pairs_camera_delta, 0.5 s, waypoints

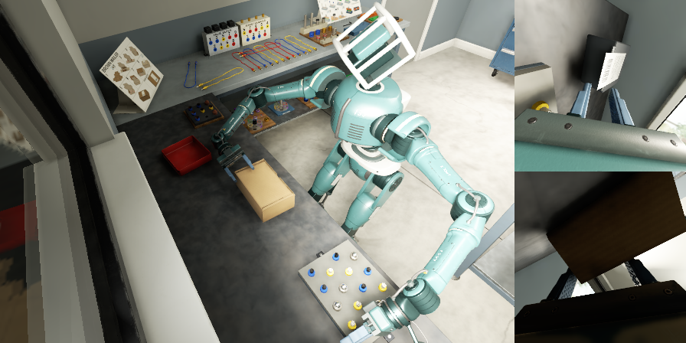R -58 6 1189, 53 67 -51, 81 -58 8, 76. L 227 424 727, -75 63 19, -54 -41 -73, 32. Base. Camera 1831, -6 -69 -72

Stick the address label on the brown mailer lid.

R: position x=+0 y=+1 z=+2 rotation rx=+0.2 ry=-0.2 rz=+0.1 grip=-1 | L: position x=-19 y=+34 z=-8 rotation rx=-0.1 ry=-0.9 rz=-0.9 | base forward=+0 left=+0 turn_left=+0.0
